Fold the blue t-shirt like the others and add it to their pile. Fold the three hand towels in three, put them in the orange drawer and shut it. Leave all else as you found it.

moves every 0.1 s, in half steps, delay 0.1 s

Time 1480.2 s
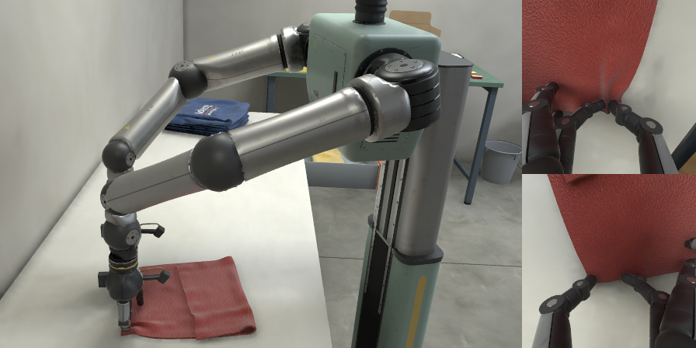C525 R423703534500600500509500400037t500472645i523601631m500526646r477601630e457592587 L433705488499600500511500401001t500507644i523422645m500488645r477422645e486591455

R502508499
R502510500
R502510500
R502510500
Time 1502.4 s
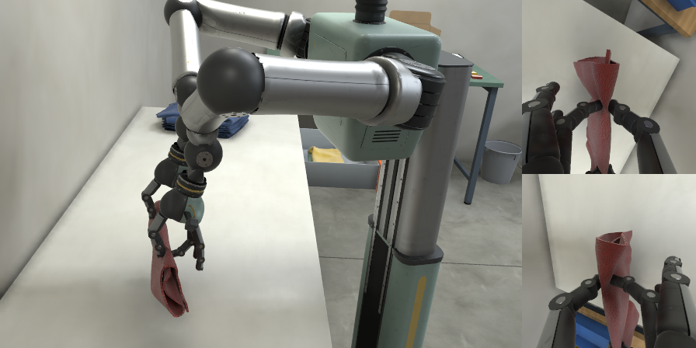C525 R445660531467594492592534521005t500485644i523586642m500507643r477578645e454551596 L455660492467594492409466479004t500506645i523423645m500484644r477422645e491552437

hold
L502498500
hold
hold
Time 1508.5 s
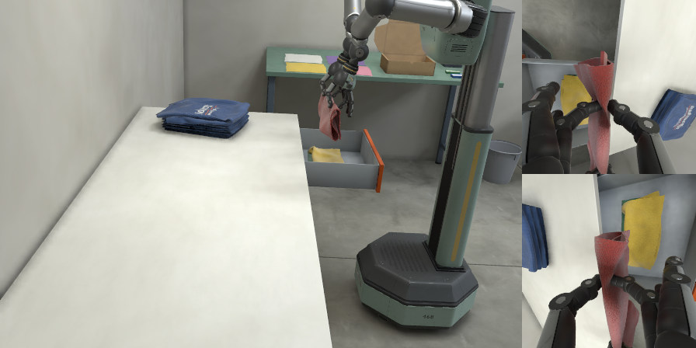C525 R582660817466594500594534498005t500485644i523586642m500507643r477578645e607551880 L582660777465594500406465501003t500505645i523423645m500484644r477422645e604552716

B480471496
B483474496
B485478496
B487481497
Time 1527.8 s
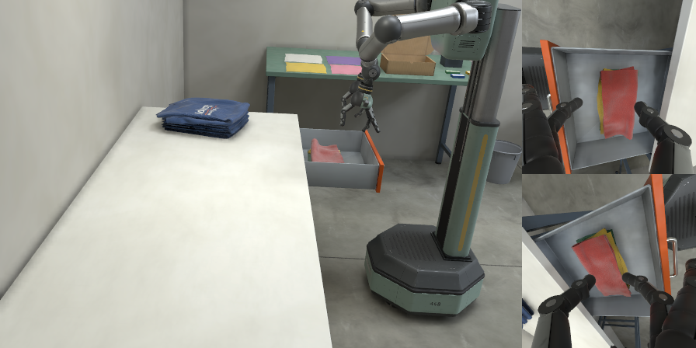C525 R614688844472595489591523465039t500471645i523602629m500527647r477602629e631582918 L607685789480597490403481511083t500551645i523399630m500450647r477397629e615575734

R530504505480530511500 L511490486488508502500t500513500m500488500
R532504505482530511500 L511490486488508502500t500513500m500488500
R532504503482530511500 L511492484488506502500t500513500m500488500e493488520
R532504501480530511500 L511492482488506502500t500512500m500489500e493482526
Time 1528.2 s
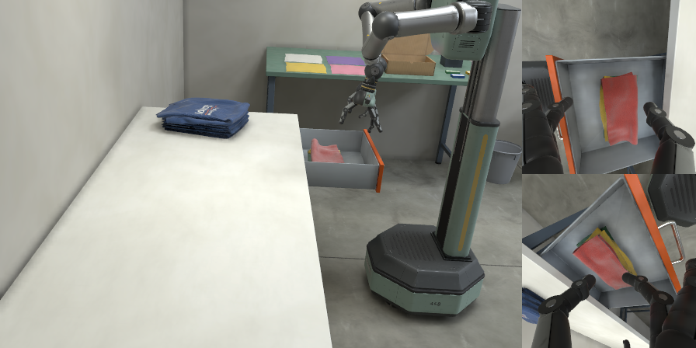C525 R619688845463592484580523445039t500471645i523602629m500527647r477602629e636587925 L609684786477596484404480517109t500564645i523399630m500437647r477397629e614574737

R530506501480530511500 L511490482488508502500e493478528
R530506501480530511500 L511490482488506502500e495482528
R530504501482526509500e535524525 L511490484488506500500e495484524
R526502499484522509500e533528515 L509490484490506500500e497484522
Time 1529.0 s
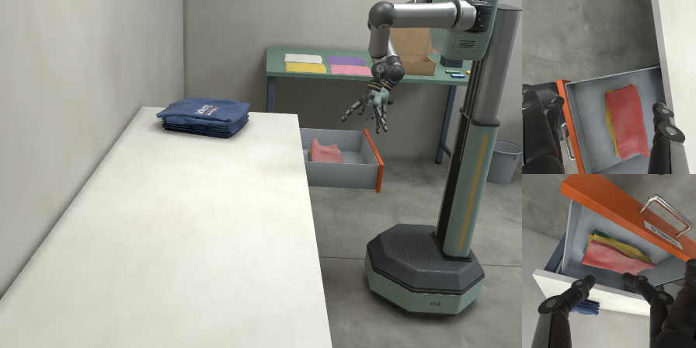C525 R630690846446582482547512413039t500471645i523602629m500527647r477602629e650601933 L612681778472592472406481529126t500576645i523399630m500426647r477397629e612566747

R522504497490520510500e512574454 L509492484492504502500e499488520
R524506497492522510500e532590451 L509492484492506500500e499490520
R528508493492520508500e571596469 L509494484492506500500e499490518
R526508493494518508500e614590498 L508494488494504500500e499494516
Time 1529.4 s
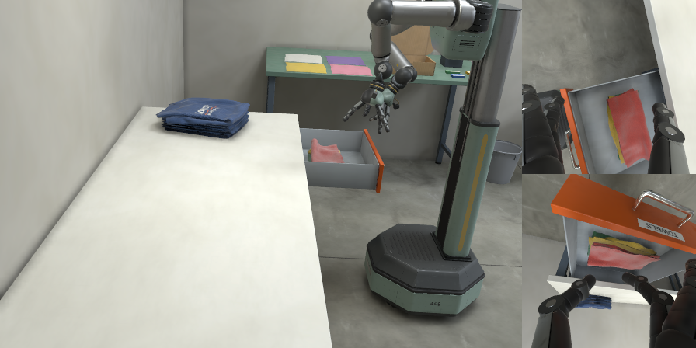C525 R635692846439578484533507406039t500471645i523602629m500527647r477602629e654616925 L613679775470590467408482534126t500576645i523399630m500426647r477397629e612564752

R520506499496516508500e628572507 L508494490494502502500e500494512
R518508503496514506500e618552504 L508494492496502502500e500496512
R516508499496514506500e598542496 L506494490496502500500e500494512
R520510497496516508500e599540484 L506494488494502500500e501490516
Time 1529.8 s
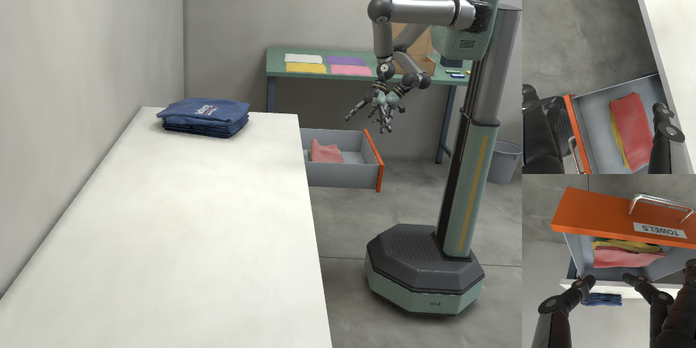C525 R639694846435575489520504402039t500471645i523602629m500527647r477602629e679631925 L615678773468588465409482537126t500576645i523399630m500426647r477397629e612562755

R530516497492522508500e617540472 L507494482492504502500e501486530
R540522496490528510500e627540459 L511490478490506502500e501480536
R542528498490532512500e618532447 L515488475492506502500e503484522
R538532497490534510500e600524442 L515488473494504500500
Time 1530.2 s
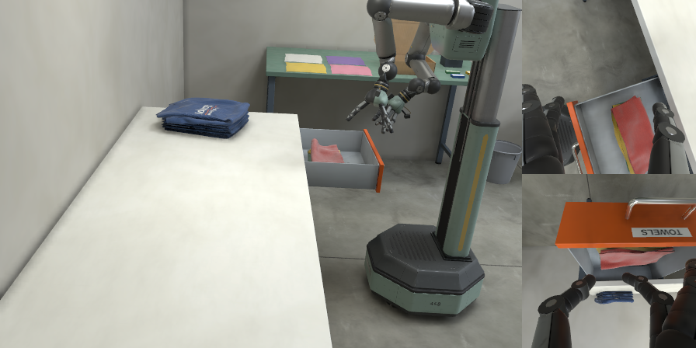C525 R644697846430571497504500400039t500471645i523602629m500527647r477602629e703640919 L616677769466586461410483541126t500576645i523399630m500426647r477397629e612559761

R528534495490536510500e582520439 L513488469
R518536495490530508500e566514443 L511488468
R510536498496514494500e543504472 L513488465
R504540500499498482500e520496497 L515486465
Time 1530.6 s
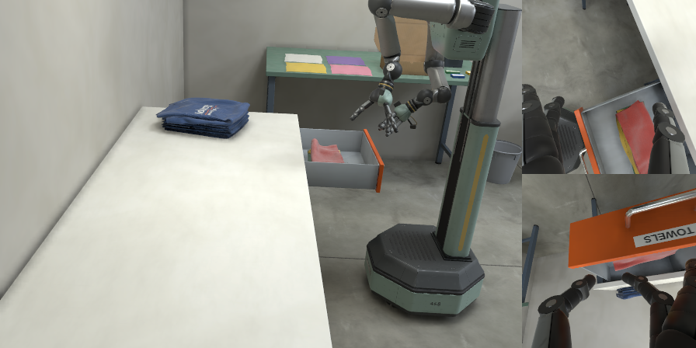C525 R650705846426566510479492403039t500471645i523602629m500527647r477602629e722644907 L619674763465584459411484543126t500576645i523399630m500426647r477397629e612557759

R498544502501486474500e503492516 L515484465
R496548502503482470500 L515484463
R496546502503482472500 L515488465
R494544502503482474500 L513488467
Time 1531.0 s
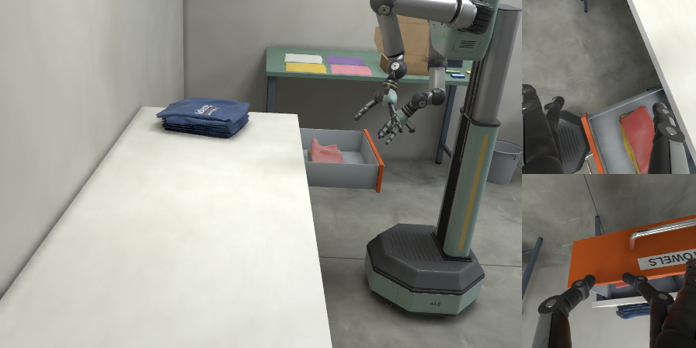C525 R650715846438578507485496401039t500471645i523602629m500527647r477602629e723643908 L621671755466584459411484543126t500576645i523399630m500426647r477397629e613554753

R494540504501486478500 L511490472
R494532504501490482500 L509492478
R496524504501492486500 L507492484
R498516502500494490500 L506494488
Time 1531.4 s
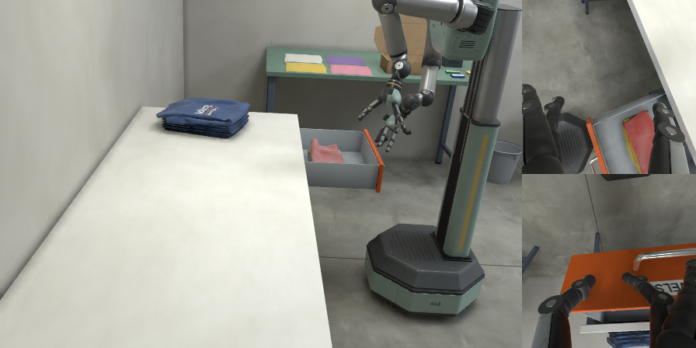C525 R649724847451587502495500400039t500471645i523602629m500527647r477602629e718642913 L623669749466585459411484543126t500576645i523399630m500426647r477397629e613552748

R500508500
R502502498500498498500
hold
hold
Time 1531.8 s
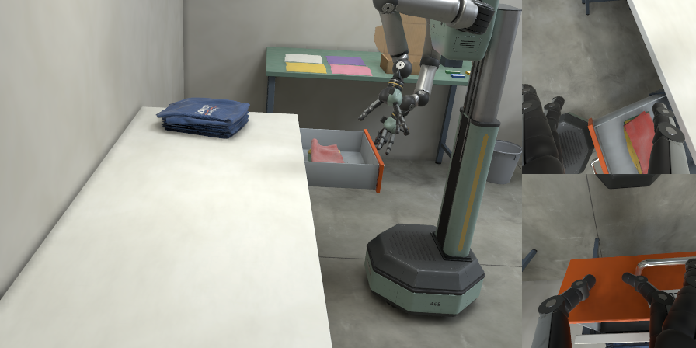C525 R648727847455589501498500400039t500471645i523602629m500527647r477602629e717642914 L623669747466584459411484543126t500576645i523399630m500426647r477397629e614552746

R496498500
R492498500
R488498500
R486498501
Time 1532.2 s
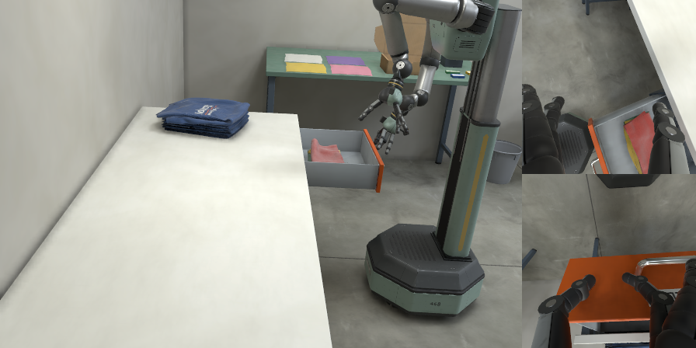C525 R647727847455589501498500400039t500471645i523602629m500527647r477602629e716642914 L623669747466584459411484543126t500576645i523399630m500426647r477397629e614552746

R482500499500500502500
R478500499
R474498499
R468498501
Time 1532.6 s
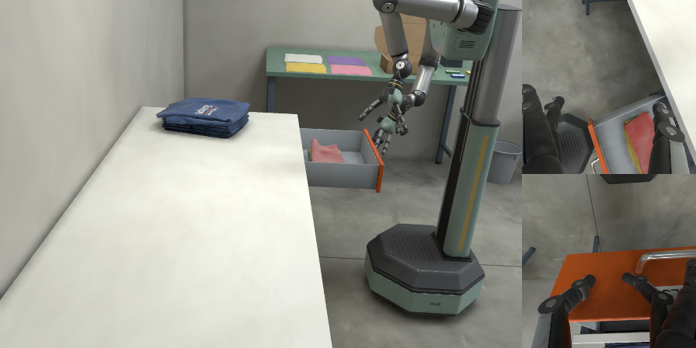C525 R643727847454589501498500400039t500471645i523602629m500527647r477603629e715642913 L623669747466584459411484543126t500576645i523399630m500426647r477397629e614552746

R460498502498502502500
R458498500
R454498500500504502500
R452496500
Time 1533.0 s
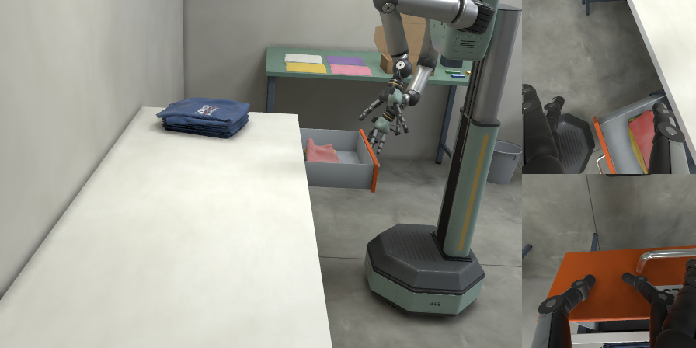C525 R637727847453588500499500400039t500471645i523602629m500527647r477603629e712643913 L623669748466584459411485543126t500576645i523399630m500426647r477397629e614552746

R450496500498504502500
R452498500498502502500
R450498502500502504500
R450498502
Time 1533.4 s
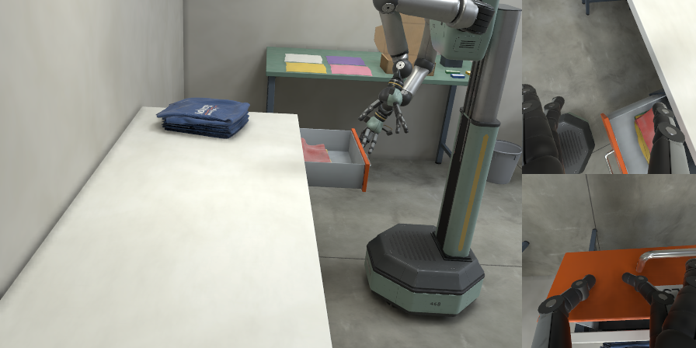C525 R627727847452588500500500400039t500471645i523602629m500527647r477603629e709644910 L623669747466584459411484543126t500576645i523399630m500426647r477397629e614552746

R448498500498504502500
R450496500r500498501
R450496500500504502500
R450498500500504502500r500498501
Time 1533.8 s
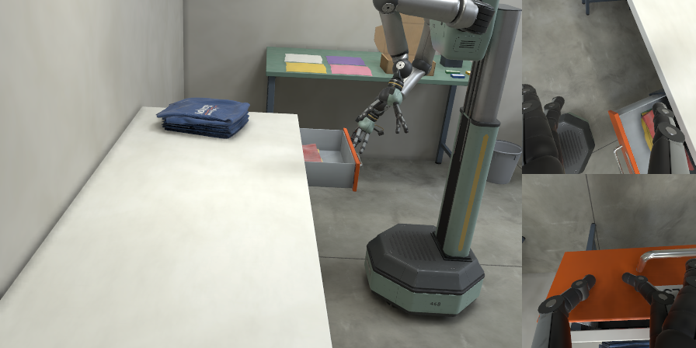C525 R615727848451587500500500400039t500471645i523602629m500527647r477603628e703646907 L623669747466584459411484543126t500576645i523399630m500426647r477397629e614552746

R450496500r500497502
R450496502498504502500
R450496500r500496504
R448498502500504504500r500497503
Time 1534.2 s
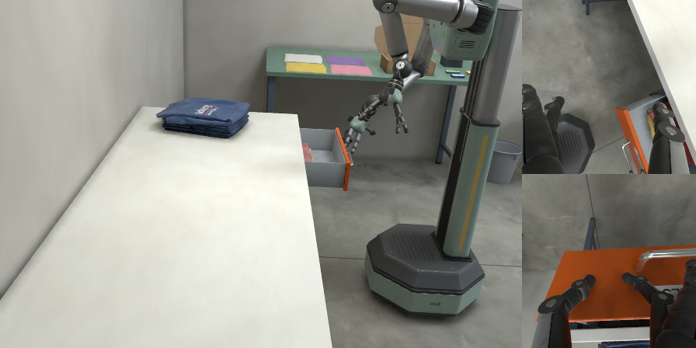C525 R605727848450586500500500400039t500471645i523602629m500527647r477602628e698647903 L623669747466584459411484543126t500576645i523399630m500426647r477397629e614552746

R450498502
R450496502r500497503
R450498502498504502500
R450498502
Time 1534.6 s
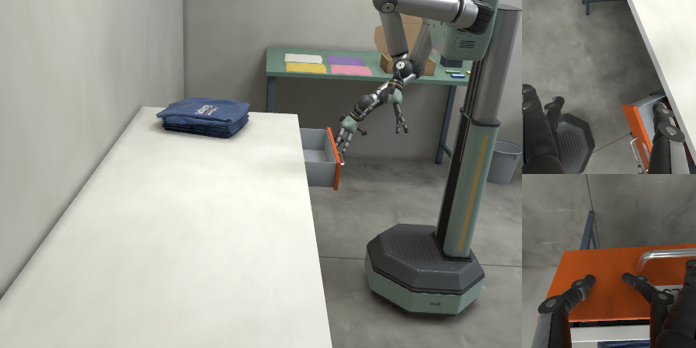C525 R596727848448586501500501400039t500471645i523602629m500527647r477603629e694648900 L623669747466584459411484543126t500576645i523399630m500426647r477397629e614552746

R450496502500504502500r500498502
R450496500500504502500
R450496500
R450498502500504502500
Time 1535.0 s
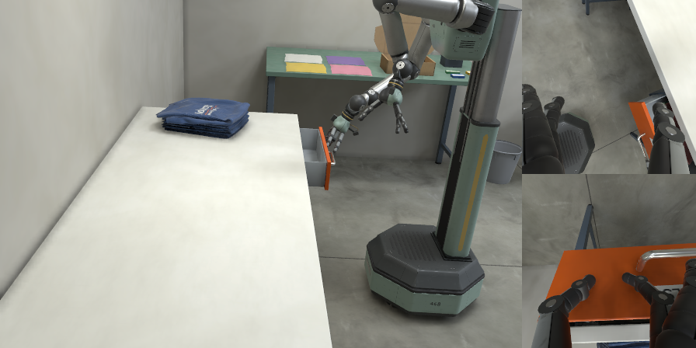C525 R586727848447585500500500400039t500471645i523602629m500527647r477603629e687648897 L623669747466584459411484543126t500576645i523399630m500426647r477397629e614552746

R450496502
R452496502500504502500r500497503
R454498502498504504500
R458496500
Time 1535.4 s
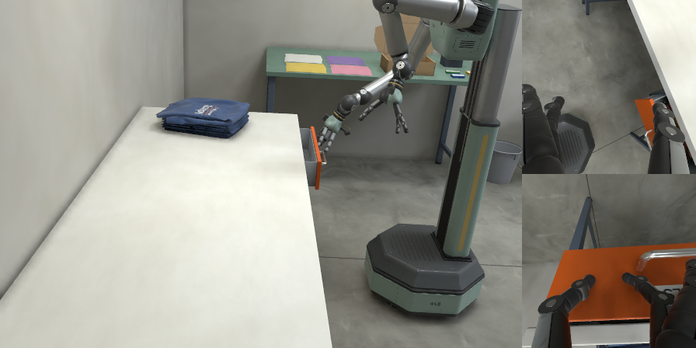C525 R575727848446584501499500400039t500471645i523602629m500527647r477603629e679647892 L623669747466584459411484543126t500576645i523399630m500426647r477397629e614552746

R462496501
R464496501r500496503
R468496501500502502500r500496503
R472496501r500497502
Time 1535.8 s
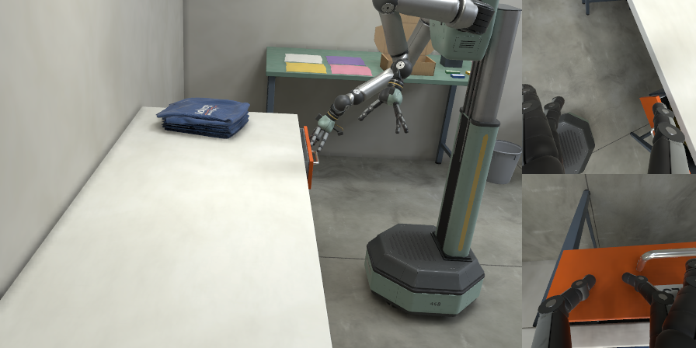C525 R568727848445584500499500400039t500471645i523602629m500527647r477602629e674646889 L623669747466584459411484543126t500576645i523399630m500426647r477397629e614552746

R478498503r500498501
R480496503r500498502
R484496503r500496503
R486496503r500496504
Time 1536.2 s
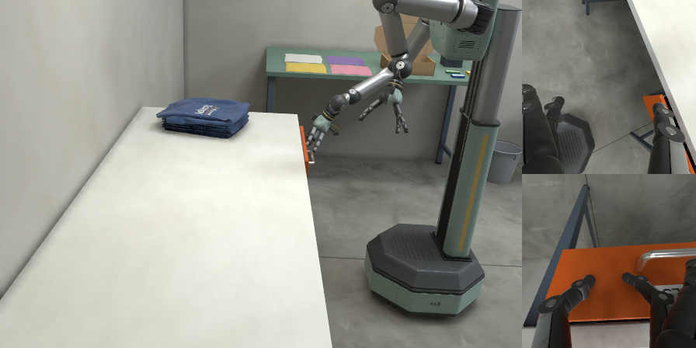C525 R564727848444583500500500400039t500471645i523602629m500527647r477603629e671645887 L623669747466584459411484543126t500576645i523399630m500426647r477397629e613552746

R490496500r500497503
Rr500497503
R498498502r500498502
hold
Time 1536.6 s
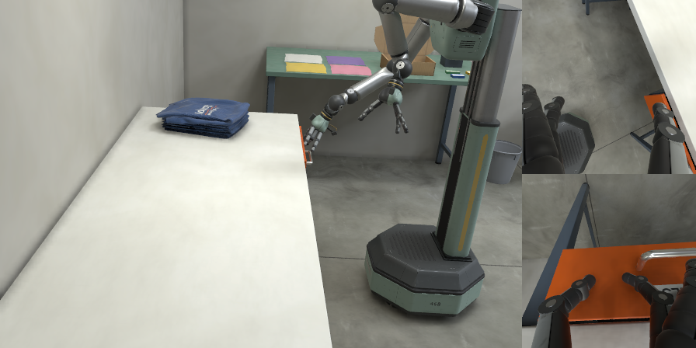C525 R562727849444583500500500400039t500471645i523602629m500527647r477602630e669644887 L623669747466584459411484543126t500576645i523399630m500426647r477397629e613552746

hold
R496498502
R492498500
R488496500r500497503
R486496501
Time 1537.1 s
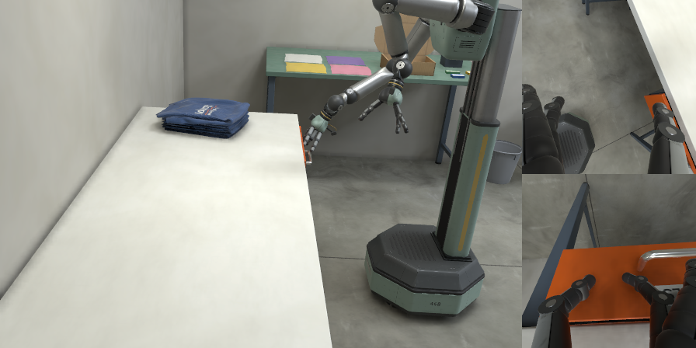C525 R561727849444583500500500400039t500471645i523602629m500527647r477603629e669644886 L623669747466584459411484543126t500576645i523399630m500426647r477397629e613552746

R486496501
R488496502r500496503
R488498502
R490498502r500496503 L504498500
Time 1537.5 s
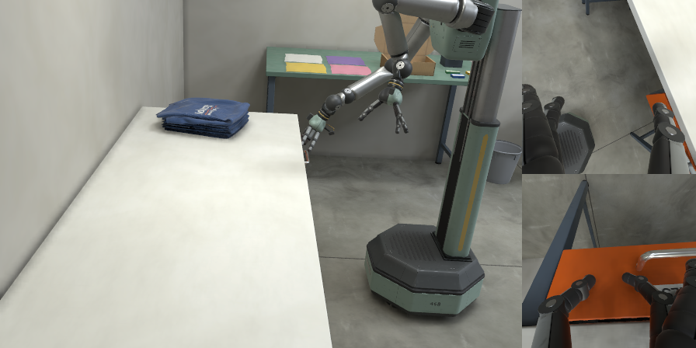C525 R558727849444583500499500400039t500471645i523602629m500527647r477598633e666643885 L623669747466584459411484543126t500576645i523399630m500426647r477397629e613552746

R492498500r500499500
R488498502r500502498
R486498503
R484498501r500503497
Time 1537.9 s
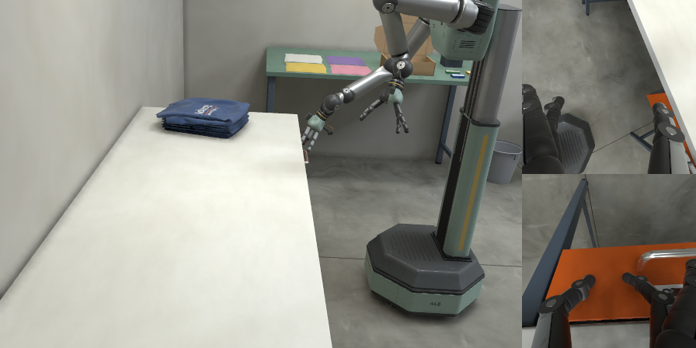C525 R557727849444583499501500400039t500471645i523602629m500527647r477599632e665643884 L624668747465584459411484543126t500576645i523399630m500426647r477397629e613552746

R486496501
Rr500503497
hold
Rr500503497
Rt500499500m500501500r500503496
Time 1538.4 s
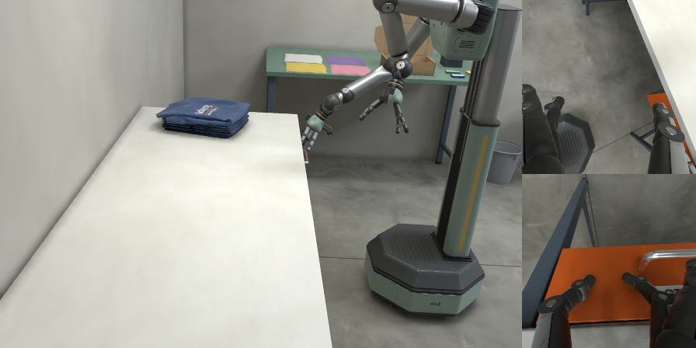C525 R556727849444583499502500400039t500471645i523602629m500527647r477602630e664642884 L624669747466584459411484543126t500576645i523399630m500426647r477397629e614552746

R498492496t500495500m500505500r500503495
R506490496t500490500m500508500r500504495
R518486495t500488500m500511500r500505494
R530484499t500488500m500512500r500506493
R544484502500504500500t500488500m500512500r500506493
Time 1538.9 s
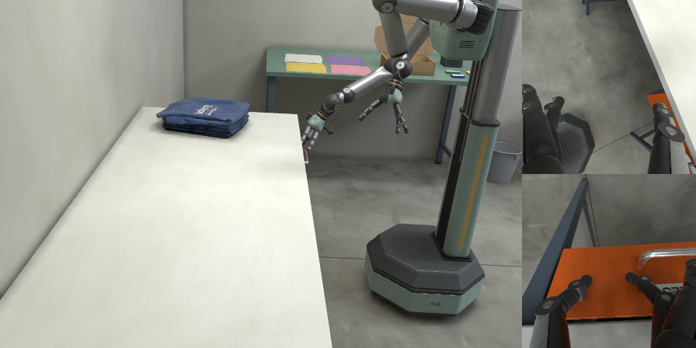C525 R558725849444583500500500400055t500462645i523602629m500535647r477602630e668644887 L623669747466585459411485543126t500576645i523399630m500426647r477397629e613552746

R550480504t500488500m500512500r500503497
R552476510t500487500m500512500r500502498
R551472514t500487500m500512500
R549468516t500487500m500512500r500501499
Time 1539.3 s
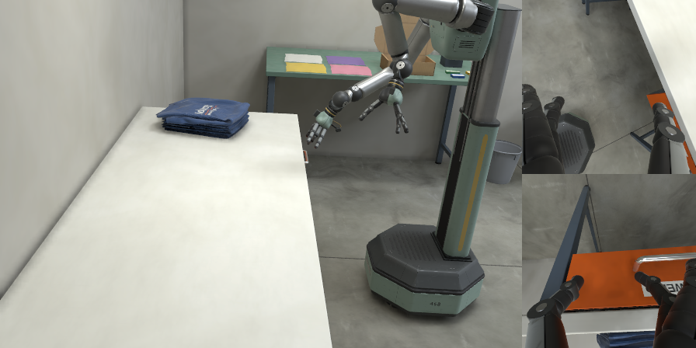C525 R569721850444583501498500400083t500449645i523602629m500549647r477602629e678646894 L624669747466584459411484543126t500576645i523399630m500426647r477397629e613552746

R547464518t500487499m500512499
R547462518t500487499m500512499
R547460518t500487499m500512499
R547458518t500488500m500512500
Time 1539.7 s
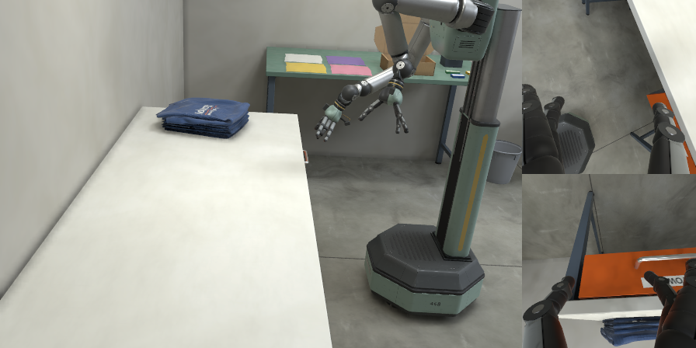C525 R578714853444583501498500400107t500437645i523602629m500562647r477602630e685646901 L624669747466584459411484543126t500576645i523399630m500426647r477397629e613552746

R545458518t500493501e541496528
R545458518e541494526
R545460518t500498500e537492529
R545462520e535490529
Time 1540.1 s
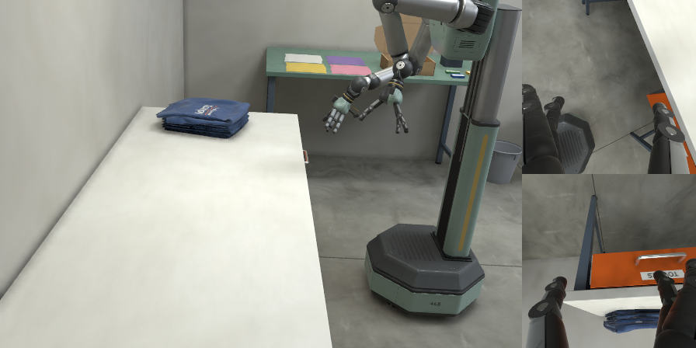C525 R589704858444583501498500400126t500426645i523602629m500574647r477602630e697644910 L624669747466584459411484543126t500576645i523399630m500426647r477397629e613552746

R545462522
R541462526
R541462526t500499500
R539462531
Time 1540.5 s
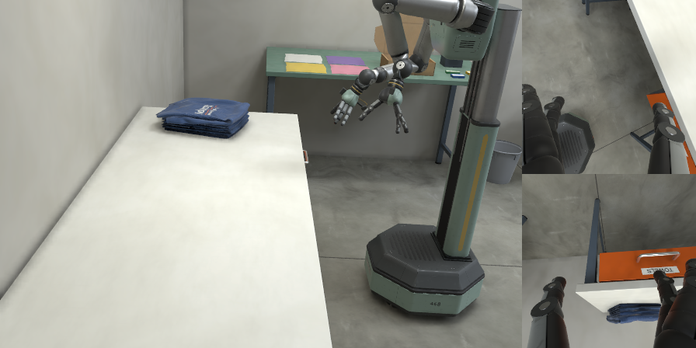C525 R597697862444583501498500400126t500425645i523602629m500574647r477602630e703642915 L624669747466584459411484543126t500576645i523399630m500426647r477397629e613552746

R537462533
R535464531
R533466531
R529472527
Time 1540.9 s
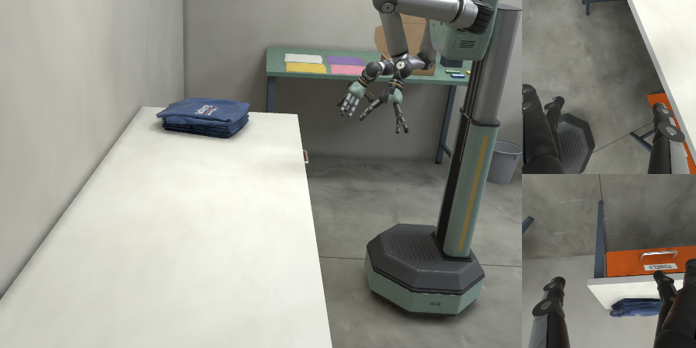C525 R605689869444583501498500400126t500424645i523602629m500574647r477602630e713639919 L624669747466584459411484543126t500576645i523399630m500426647r477397629e613552746

R523478521
R517482517
R512486512
R508492506
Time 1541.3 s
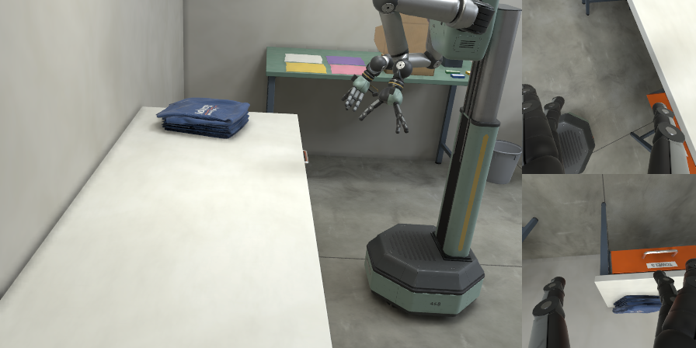C525 R611684875444583501498500400126t500424645i523602629m500574647r477602630e722638919 L624669747466584459411484543126t500576645i523399630m500426647r477397629e613552746

hold
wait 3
R502498498
R500498496
hold
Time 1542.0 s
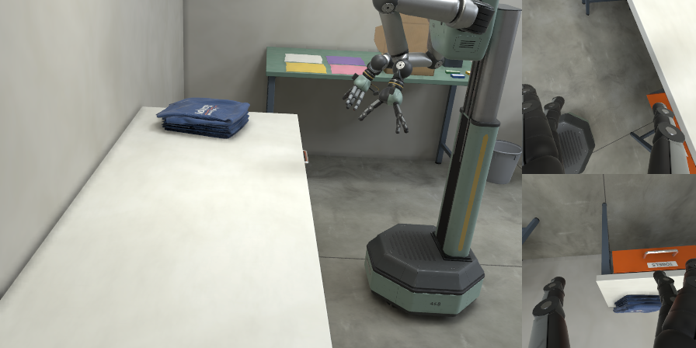C525 R611683875444583501498500400126t500424645i523602629m500574647r477602630e722638918 L624669747466584459411484543126t500576645i523399630m500426647r477397629e613552746

hold
hold
hold
hold
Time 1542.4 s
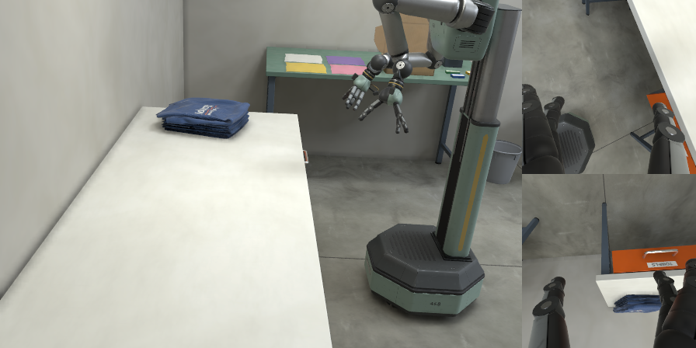C525 R611683875444583501498500400126t500424645i523602629m500574647r477602630e722638918 L624669747466584459411485543126t500576645i523399630m500426647r477397629e613552746

hold
hold
hold
hold
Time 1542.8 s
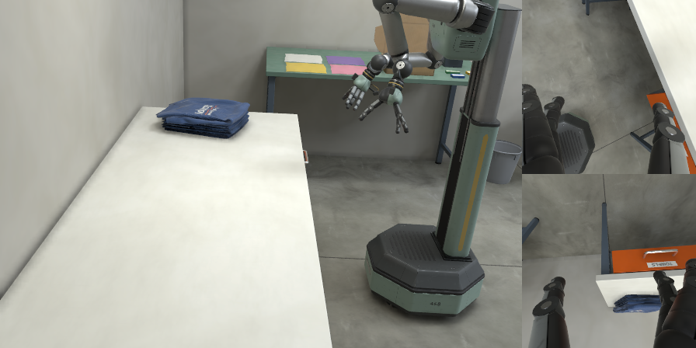C525 R611683875444583501498500400126t500424645i523602629m500574647r477602630e722638918 L624669747466584459411484543126t500576645i523399630m500426647r477397629e613552746

done
